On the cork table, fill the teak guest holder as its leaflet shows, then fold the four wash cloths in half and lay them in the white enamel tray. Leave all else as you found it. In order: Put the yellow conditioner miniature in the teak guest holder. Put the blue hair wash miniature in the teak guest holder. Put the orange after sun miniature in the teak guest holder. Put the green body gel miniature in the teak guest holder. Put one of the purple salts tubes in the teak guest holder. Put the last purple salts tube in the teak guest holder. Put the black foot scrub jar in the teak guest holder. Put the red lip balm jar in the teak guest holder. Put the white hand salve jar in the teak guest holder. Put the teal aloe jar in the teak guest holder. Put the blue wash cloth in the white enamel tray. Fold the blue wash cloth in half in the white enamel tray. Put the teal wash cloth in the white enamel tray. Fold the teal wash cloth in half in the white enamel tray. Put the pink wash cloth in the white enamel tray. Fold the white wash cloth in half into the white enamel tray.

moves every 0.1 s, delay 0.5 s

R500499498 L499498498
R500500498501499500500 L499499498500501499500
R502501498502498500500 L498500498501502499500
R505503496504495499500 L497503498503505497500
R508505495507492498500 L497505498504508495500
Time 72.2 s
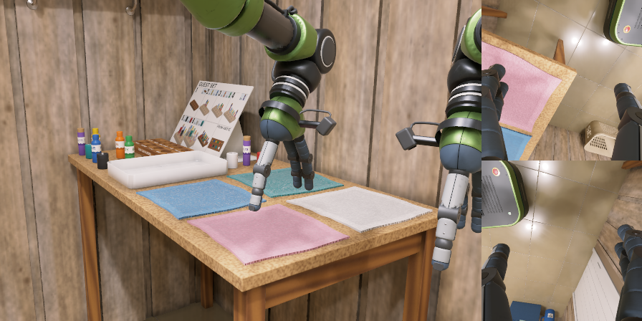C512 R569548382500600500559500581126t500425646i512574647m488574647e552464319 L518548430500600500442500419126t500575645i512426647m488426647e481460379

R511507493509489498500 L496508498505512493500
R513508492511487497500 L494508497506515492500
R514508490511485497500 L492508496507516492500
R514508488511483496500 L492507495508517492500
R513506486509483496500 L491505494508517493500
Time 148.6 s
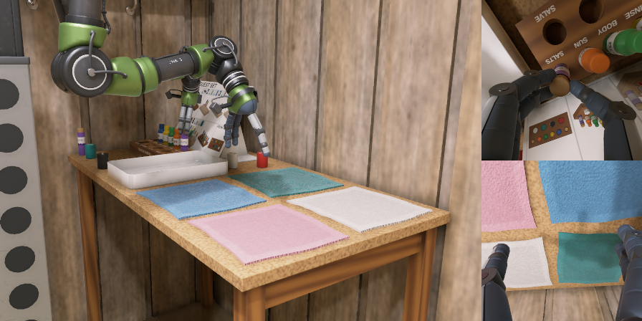C512 R504549530514599510441500581126t500425646i512574647m488574647e418503485 L448559650484599495499505600014t500516645i512485647m488485647e381502593

Lt500502500i500498500m500498500
Lt500503500i500497500m500497500
Lt500504500i500496500m500496500
Lm500496500
L499499499i500496500
Lm500499500
Lm500499500
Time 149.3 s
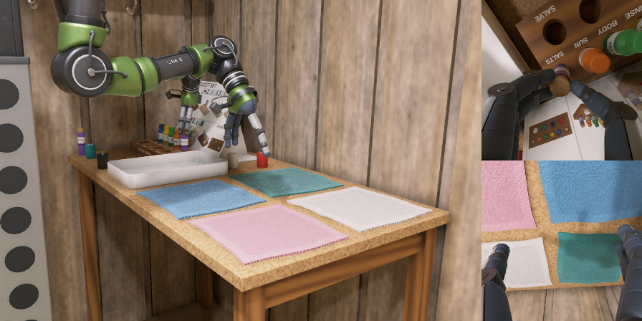C512 R504549530514598510441500581126t500425646i512574647m488574647e418503485 L448559650484599495499505600018t500519645i512483647m488483646e381502593

Lt500501500
hold
hold
L499494500
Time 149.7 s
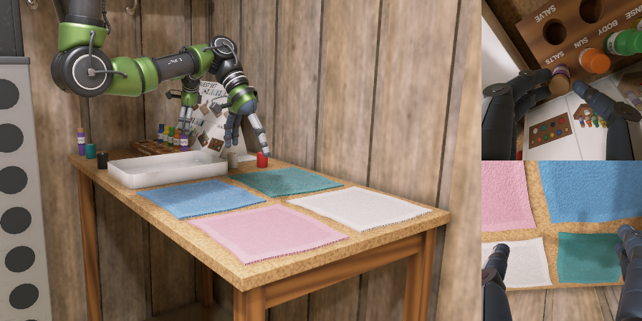C512 R504549530514598510441500581126t500425646i512574647m488574647e418503485 L448559650484599495499505600026t500522645i512479647m488479646e381502593

L498488500t500501500i500499500m500499500
L495477500
L490469501500499500500t500501500m500498500
L483472504501494500500t500501500
L477481507502488499500t500501500i500499499
L469492510503483499500i500499500
L464497513503481499500t500501500i500498500m500499500
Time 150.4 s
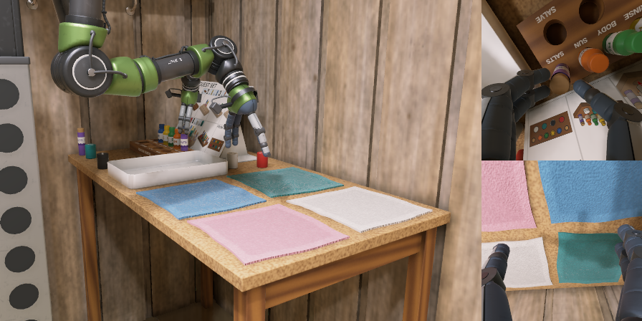C512 R504549530514598510441500581126t500425646i512574647m488574647e418503485 L447557650484599495499505600028t500523645i512478647m488478646e381502593

L461499514503480499500t500501500
L459500514503480499500t500501500m500498500
L459500515503480498500t500501500
L459501514503480498500t500501500i500499500
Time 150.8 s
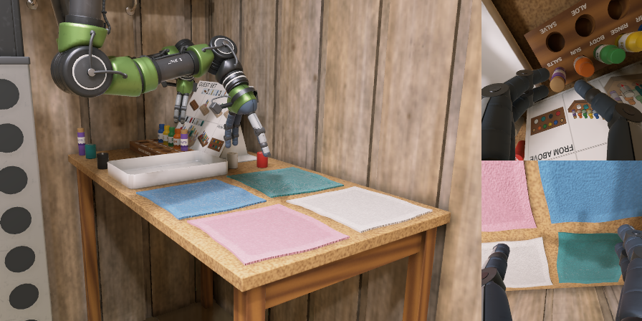C512 R504549530514598510441500581126t500425646i512574647m488574647e418503485 L443548651485599495493504600030t500524645i512477647m488477646e378503592

L460500515504480498500t500501500
L459500514504480499500t500501500i500499500m500499500
L460499514503480499500t500501500i500499500
L461500512503479499500t500501500i500499500m500499500
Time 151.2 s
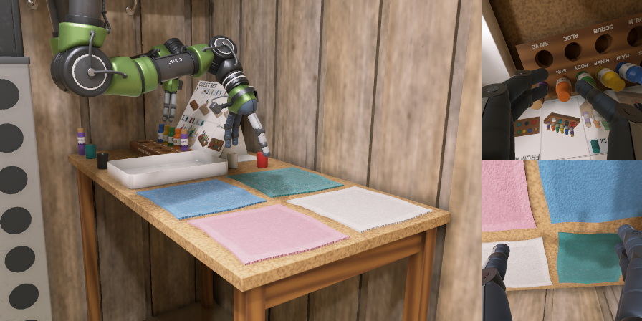C512 R504549530514598510441500581126t500425646i512574647m488574647e418503485 L431548655488599495472501596032t500525645i512476647m488476646e373504590

L462500511503479499500t500501500i500499500
L463500510504480499500t500501500i500499500m500499500
L462501509504480499500
L461501508503480499500
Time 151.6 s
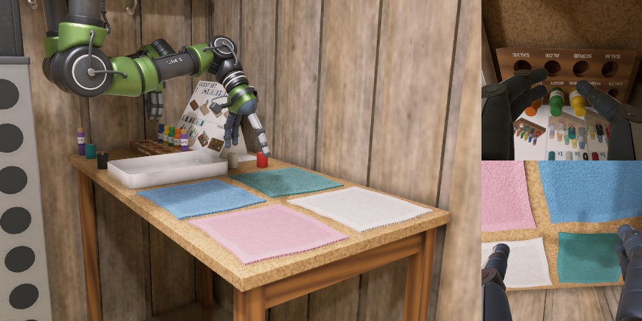C512 R504549530514598510441500581126t500425646i512574647m488574647e418503485 L415548661492600497446498584035t500526645i512475647m488475646e368504587

L459501507503480498500
L458501506503480498500
L458502504504480499500
L458502502503480499500
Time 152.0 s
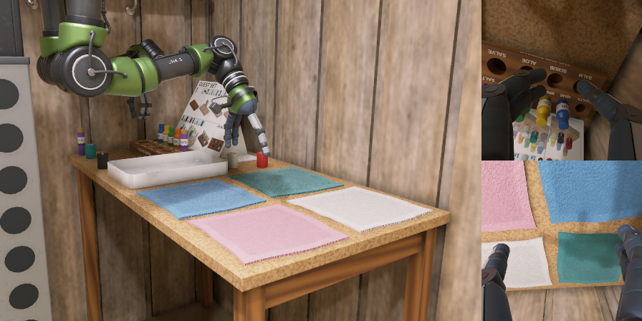C512 R504549530514598510441500581126t500425646i512574647m488574647e418503485 L403548664494600498428497570036t500527645i512474647m488474646e366504585

L459502500503480499500
L460502499503479499500
L462502499504479499500
L463502499504480499500
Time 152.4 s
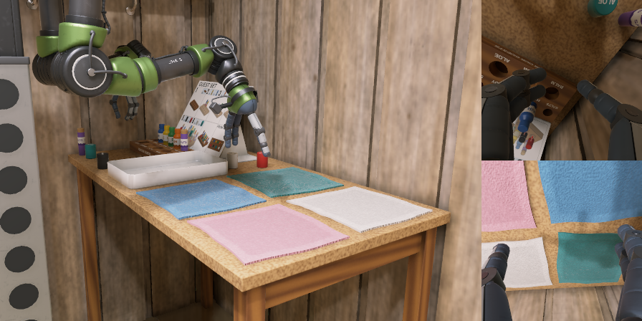C512 R504549530514598510441500581126t500425646i512574647m488574647e418503485 L387549668497600501412497547037t500528645i512473647m488473646e365504583

L463503497503481499500
L463504495503482499500
L464505493502484499500
L467505492502487499500
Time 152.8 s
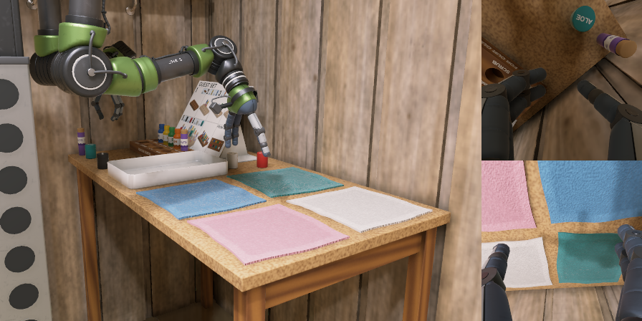C512 R504549530514598510441500581126t500425646i512574647m488574647e418503485 L372549668498600504403497523037t500528645i512473647m488473646e364504580

L475504493502491499500
L483503495501494500500
L491501497
hold
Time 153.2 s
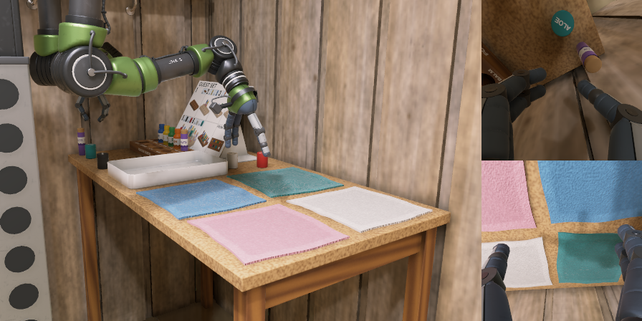C512 R504549530514598510441500581126t500425646i512574647m488574647e418503485 L360550667498600508400498501038t500528645i512473647m488473646e365504578

hold
hold
hold
L500500499
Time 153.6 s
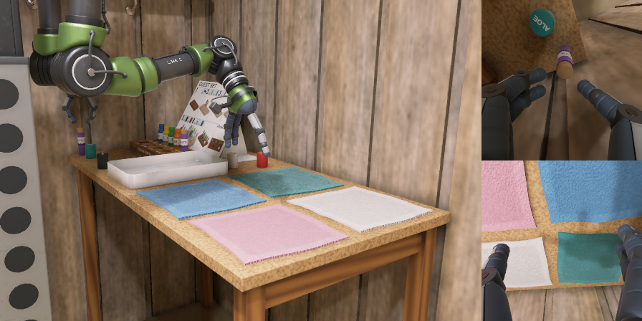C512 R504549530514598510441500581126t500425646i512574647m488574647e418503485 L349552665499599510401500485038t500528645i512473647m488473646e365504576

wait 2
L500502499
L500505499t500499500i500501500
L500511498501499499500m500501500
L500515498m500500501
L500517498m500501500
L500515499
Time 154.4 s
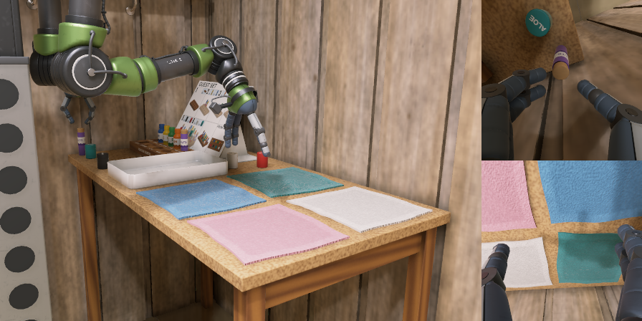C512 R504549530514598510441500581126t500425646i512574647m488574647e418503485 L348553664498599510401499484038t500528645i512473647m488473646e365504576

L500511499
L500507499
hold
L499501499
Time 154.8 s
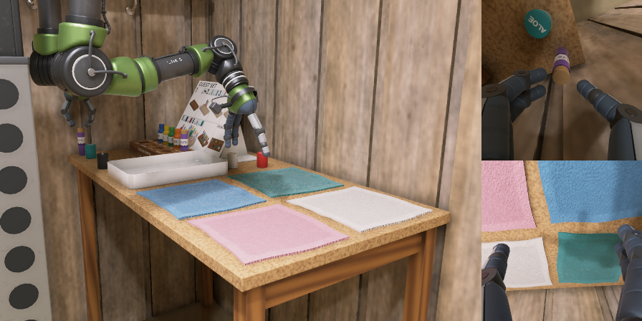C512 R504549530514598510441500581126t500425646i512574647m488574647e418503485 L349556664498599510401500483036t500527645i512474647m488473647e365504575

hold
Lt500495500i500505500m500505500
hold
Lt500495500i500505500
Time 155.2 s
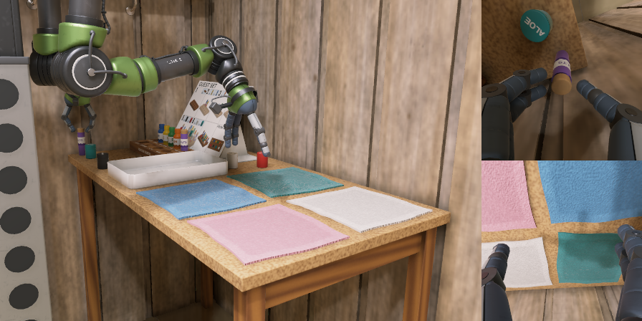C512 R504549530514598510441500581126t500425646i512574647m488574647e418503485 L349561664498599511401500483036t500527645i512474647m488474646e365504575

Lt500495500i500505500m500505500
Lt500495500i500505500m500505500
Lt500495500i500505500m500505500
Lt500495500i500505500m500505500
Lt500499500i500505500m500505500
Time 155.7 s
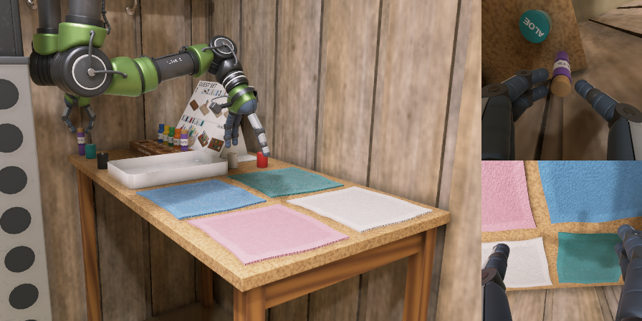C512 R504549530514598510441500581126t500425646i512574647m488574647e418503485 L349561664498599511401500483029t500524645i512477647m488477646e365504575

Lt500497499i500502499m500502499
Lt500492497i500505498m500504498
Lt500487495i500508497m500507497
Lt500486494i500510496m500509496
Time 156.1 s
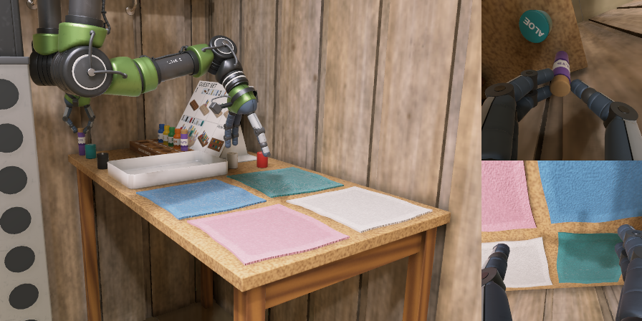C512 R504549530514598510441500581126t500425646i512574647m488574647e418503485 L349561664498599511401500483019t500518646i512483647m488482647e365504575

Li500511496m500510497
hold
Lt500489496
Lm500511496
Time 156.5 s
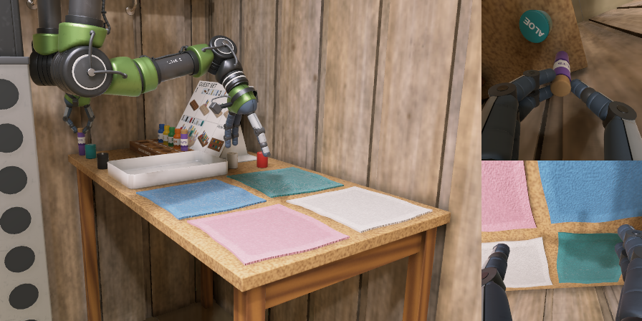C512 R504549530514598510441500581126t500425646i512574647m488574647e418503485 L349561664498599511401500483016t500518646i512484647m488484647e365504575

hold
hold
L500495499
L501489499
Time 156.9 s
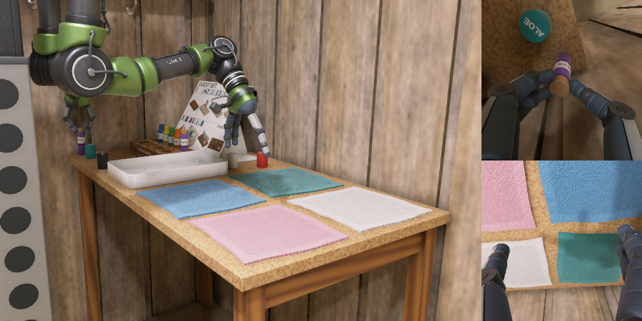C512 R504549530514598510441500581126t500425646i512574647m488574647e418503485 L349561664498599511401500483014t500515644i512484647m488484646e365504575

L503479500
L506471501500501500500
L514469503500504500500
L522473506500509499500
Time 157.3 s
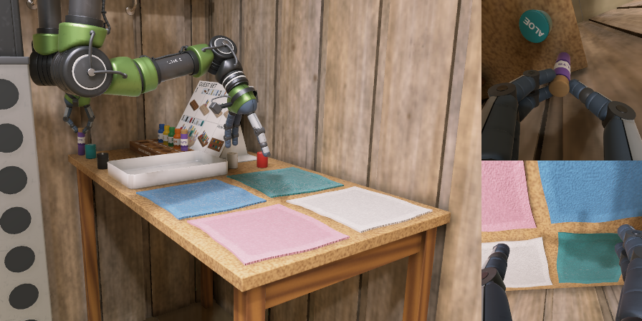C512 R504549530514598510441500581126t500425646i512574647m488574647e418503485 L349561664498599511401500483014t500515645i512484647m488484646e365504575

L532483509499514499500
L540490512499517499500
L545495514499519499500
L546497516499519498500
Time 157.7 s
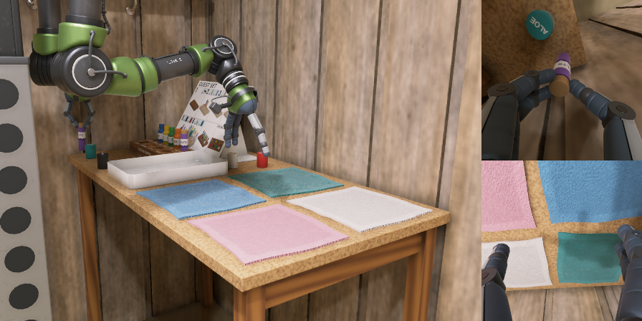C512 R504549530514598510441500581126t500425646i512574647m488574647e418503485 L350555664498599511401500484014t500515645i512484647m488484646e365504575

L542498517499519498500
L538498518499519498500
L535498518499519498500
L533498518500520498500
